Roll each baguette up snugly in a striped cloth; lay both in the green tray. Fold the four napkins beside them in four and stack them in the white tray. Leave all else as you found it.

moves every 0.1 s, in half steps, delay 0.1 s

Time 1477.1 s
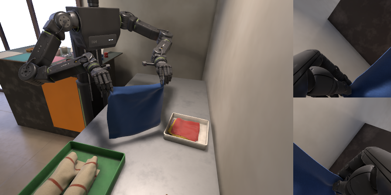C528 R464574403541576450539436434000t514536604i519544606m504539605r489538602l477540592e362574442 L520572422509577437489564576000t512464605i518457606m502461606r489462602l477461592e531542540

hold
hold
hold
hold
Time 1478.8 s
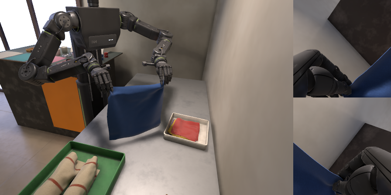C528 R464574404541576450538436434000t514536604i519544606m504539605r489538602l477540592e362574442 L520573422509577437489564576000t512464605i518457606m502461606r489462602l477461592e531542540

R491520523 L493520524
R488526532e487508518 L490526533
R486530543e484510523 L486530543
R484530551e484512528 L484530551
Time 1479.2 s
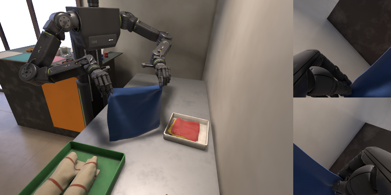C528 R462578407541576450538436434000t514536604i519544606m504539605r489538602l477540592e361575444 L519576426509577437489564576000t512464605i518457606m502461606r489462602l477461592e531545543

R481528556e482514534 L483528557
R480526562e481514535 L480526562
R479526564 L479524564
R479524564 L479526564
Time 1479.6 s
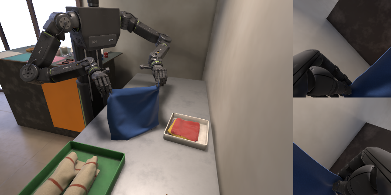C528 R459583417541576450538436434000t514536604i519544606m504539605r489538602l477540592e357577449 L516581435509577437489564576000t512464605i518457606m502461606r489462602l477461592e531550551

R480528562 L480526562
R479530560 L481530561
R479534560 L482534559e491518550
R480536558 L481536556e488520548
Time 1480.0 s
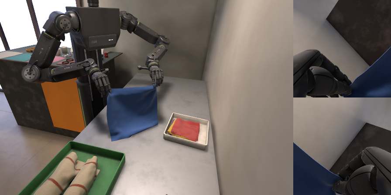C528 R456588427541576450538436434000t514536604i519544606m504539605r489538602l477540592e354580456 L513586445509577437489564576000t512464605i518457606m502462606r489462602l477461592e530553560

R482540554 L482538554e486520547
R483538548 L482538550e484522544
R486534543 L485534545e485518538
R488526532 L490526533e488514528
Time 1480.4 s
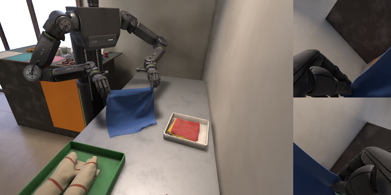C528 R453594435541576450538436434000t514536604i519544606m504539605r489538602l477540592e351581463 L510592454509577437489564576000t512464605i518457606m502462606r489462602l477461592e527557568

R490518524 L491518523e491510520
R493510512 L495510513e496506511
R496504507 Le497502505
hold
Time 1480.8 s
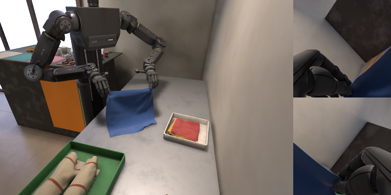C528 R452597439541576450538436434000t514536604i519544606m504539605r489538602l477540592e349581467 L509595458509577437489564576000t512464605i518457606m502462606r489462602l477461592e526559572

hold
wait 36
R498500499 L498496499
R499498497501498498500 L499490497499498497500
R500498496502498497500 L500480493
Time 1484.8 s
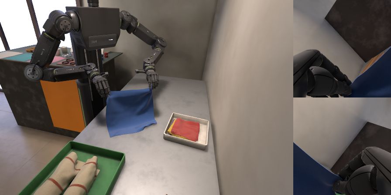C528 R452597439541576450538436434000t514536604i519544606m504539605r489538602l477540592e349581467 L509595458509577437489564576000t512464605i518457606m502462606r489462602l477461592e526559572

R501496494503496495500 L501472487500496496500
R505496491503494495500 L500464481501494494500
R506494490504494493500 L499460478501494491500
R505494487504494493500 L500456477501494491500
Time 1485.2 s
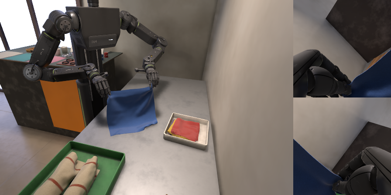C528 R453597438544576452538436434000t514536604i519544606m504539605r489538602l477540592e349580465 L509592456512577437489564576000t512464605i518457606m502462606r489462602l477461592e527557570

R505494487504492493500 L500454477501494491500
R505496487504492493500 L500452477501492491500e516478465
R507494488503492490500 L500452477501492491500
R507494488503494490500 L500452477501492491500
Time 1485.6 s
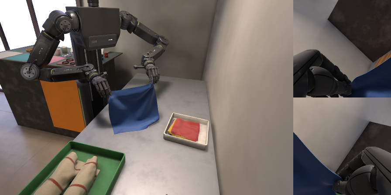C528 R454596436548575456539436434000t514536604i519544606m504539605r489538602l477540592e348579462 L509584451518576438489564576000t512464605i518457606m502462606r489462602l477461592e529555565

R506494490503492490500 L500454477502494492500
R504496489504494493500e497488477 L499458478502494492500
R503496490503494495500 L500462481501494494500
R502498492502496497500 L499470486500496493500
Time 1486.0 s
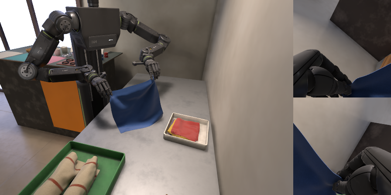C528 R456596434554574459538435434000t514536604i519544606m504539605r489538602l477540592e347577460 L510577447524576440489564576000t512464605i518457606m502462606r489462602l477461592e531551559

R502498497502496497500 L501478491500496496500
hold
hold
L499498502
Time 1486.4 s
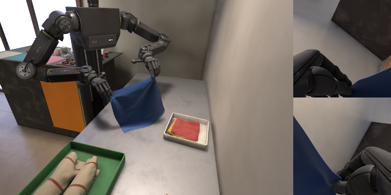C528 R456595433556573462538436434000t514536604i519544606m504539605r489538602l477540592e347576458 L510573445528575440489564576000t512464605i518457606m502462606r489462602l477461592e531550556

hold
hold
hold
hold
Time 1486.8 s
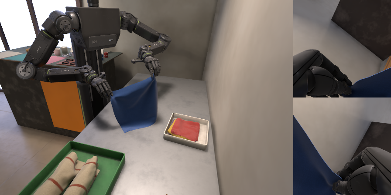C528 R457595433557573462538436434000t514536604i519544606m504539605r489538602l477540592e347576458 L510573445528575440489564576000t512464605i518457606m502462606r489462602l477461592e531550556

hold
hold
hold
hold
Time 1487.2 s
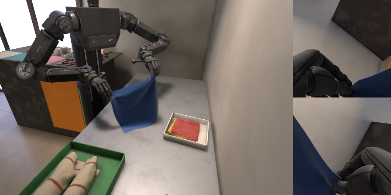C528 R457595433556573462538436434000t514536604i519544606m504539605r489538602l477540592e347576458 L510573445528575440489564576000t512464605i518457606m502462606r489462602l477461592e531550556

hold
hold
hold
hold
